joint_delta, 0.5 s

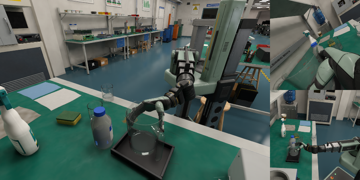R joints -58 87 61 49 111 46 -26, 528 516 924, 57 73 -37, 79 -62 0, 96, tips 15 -14 122, 20 107 122, 3 103 126, -12 101 123. Torso joints 503. Camera 651 840 1242, -23 -85 -47, -97 26 1

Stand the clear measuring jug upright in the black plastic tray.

R497485501501483496525493t497532503i500486504m502468498r501490502
